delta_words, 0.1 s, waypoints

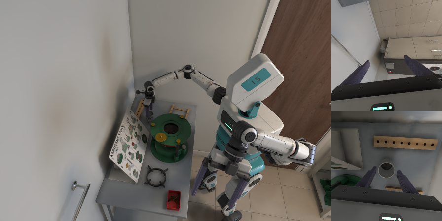R -78 1297 1253, 0 100 0, 29 0 96, 76. L 193 780 348, -31 83 -47, 95 24 -20, 128. Base. Camera 1398, 3 71 70, 100 -4 0

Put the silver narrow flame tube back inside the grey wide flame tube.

R down 17 ccw 1 L right 1 near 1 tipaway 0 B500500500
